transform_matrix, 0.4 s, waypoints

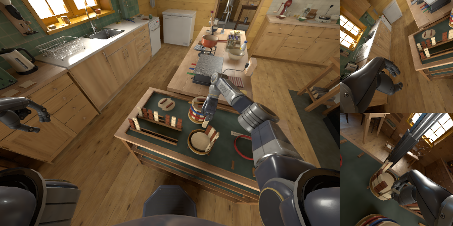R 531 -240 190, 0 1 -100, -93 36 0, 5, tips 15 37 124, 24 56 125, 7 57 125, -10 42 56, -22 42 51. L 314 435 453, 0 0 -100, -100 0 0, 23, tips 15 -28 124, 24 -66 125, 6 -65 125, -10 -40 66, -21 -39 59. Base. Head 0 52. Camera 110 2 771, 62 0 -78, 0 -100 0
right matrix: -0.361 -0.932 -0.001 0.531 -0.932 0.361 0.006 -0.240 -0.006 0.003 -1.000 0.190; gripper: 0.005; thumb: 0.015 0.037 0.124; index: 0.024 0.056 0.125; middle: 0.007 0.057 0.125; ring: -0.010 0.042 0.056; little: -0.022 0.042 0.051
left matrix: 0.001 -1.000 -0.003 0.314 -1.000 -0.001 -0.002 0.435 0.002 0.003 -1.000 0.453; gripper: 0.023; thumb: 0.015 -0.028 0.124; index: 0.024 -0.066 0.125; middle: 0.006 -0.065 0.125; ring: -0.010 -0.040 0.066; little: -0.021 -0.039 0.059
base: 0.000 0.000 0.000
head: 0.002 0.900

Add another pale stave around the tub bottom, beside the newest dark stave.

right matrix: -0.293 -0.956 0.005 0.531 -0.956 0.293 -0.003 -0.240 0.001 -0.006 -1.000 0.173; gripper: 0.000; thumb: 0.017 0.048 0.120; index: 0.023 0.050 0.123; middle: 0.006 0.052 0.123; ring: -0.011 0.042 0.057; little: -0.021 0.042 0.051
left matrix: 0.000 -1.000 -0.001 0.313 -1.000 0.000 -0.001 0.434 0.001 0.002 -1.000 0.453; index: 0.023 -0.066 0.126; little: -0.021 -0.039 0.060
